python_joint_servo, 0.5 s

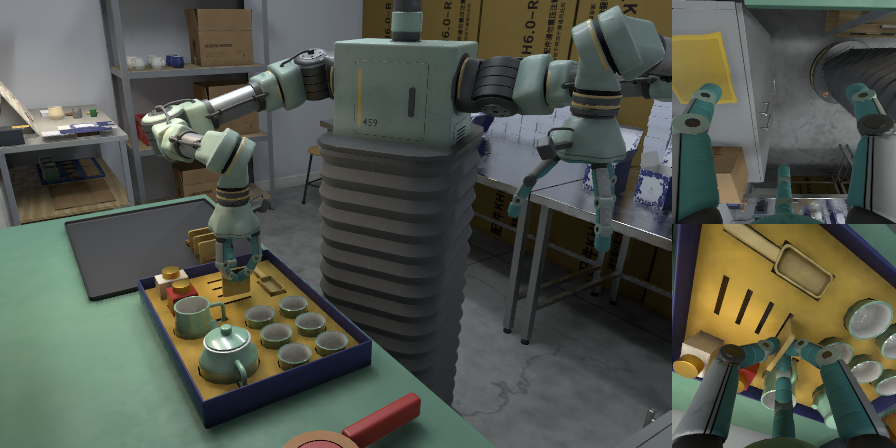R joints 70 37 -81 111 -145 115 156, 450 -161 984, 1 -2 -100, 52 86 -2, 2, tips 0 -13 147, 6 3 145, -6 3 146. L joints 123 75 -109 117 -118 121 -90, 376 404 1181, 0 0 -100, 0 -100 0, 142, tips 0 82 147, 71 -41 147, -71 -41 147. Torso joints 491. Base. Camera 1157 428 1456, -82 -43 -38, -47 88 0
right.servo_j([1.230, 0.646, -1.417, 1.942, -2.526, 2.003, 2.716])
right.gripper.move(0.002)
right.move_thumb(0.000, -0.013, 0.147)
right.move_index(0.006, 0.003, 0.145)
right.move_middle(-0.006, 0.003, 0.146)
left.servo_j([2.150, 1.314, -1.904, 2.046, -2.066, 2.114, -1.572])
left.gripper.move(0.142)
left.move_thumb(0.000, 0.082, 0.147)
left.move_index(0.071, -0.041, 0.147)
left.move_middle(-0.071, -0.041, 0.147)
torso.move(0.491)
base.move(0.000, 0.000, 0.000)

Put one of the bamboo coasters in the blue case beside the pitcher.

right.servo_j([1.217, 0.644, -1.419, 1.936, -2.534, 1.992, 2.718])
right.gripper.move(0.000)
right.move_thumb(-0.001, 0.004, 0.138)
right.move_index(-0.002, -0.008, 0.139)
right.move_middle(0.003, -0.010, 0.137)
